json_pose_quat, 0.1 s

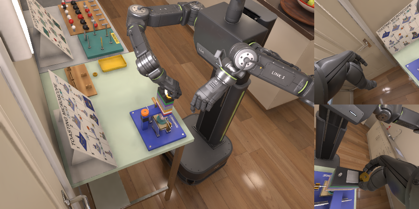R 418 71 245, 0 0 -100, -76 64 0, 30, tips 13 18 105, 20 60 106, 6 61 106, -8 34 55, -18 33 50. L 471 280 420, 0 0 -100, -100 4 0, 33, tips 13 -8 105, 12 -70 105, 5 -37 62, -9 -34 56, -18 -33 50. Base. Camera 926 606 1046, -41 -50 -76, -81 58 6
{"right": {"position": [0.418, 0.071, 0.245], "rotation": [0.000, -0.422, 0.907, 0.002], "gripper": 0.030, "thumb": [0.013, 0.018, 0.105], "index": [0.020, 0.060, 0.106], "middle": [0.006, 0.061, 0.106], "ring": [-0.008, 0.034, 0.055], "little": [-0.018, 0.033, 0.050]}, "left": {"position": [0.471, 0.280, 0.420], "rotation": [0.001, 0.692, -0.722, 0.000], "gripper": 0.033, "thumb": [0.013, -0.008, 0.105], "index": [0.012, -0.070, 0.105], "middle": [0.005, -0.037, 0.062], "ring": [-0.009, -0.034, 0.056], "little": [-0.018, -0.033, 0.050]}, "base": [0.000, 0.000, 0.000]}

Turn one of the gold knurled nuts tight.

{"right": {"rotation": [-0.001, -0.421, 0.907, 0.001], "gripper": 0.028, "thumb": [0.013, 0.020, 0.105], "index": [0.020, 0.058, 0.106], "middle": [0.006, 0.059, 0.105], "ring": [-0.009, 0.033, 0.055]}, "left": {"thumb": [0.013, -0.008, 0.104], "little": [-0.017, -0.032, 0.049]}, "base": [0.000, 0.000, 0.001]}
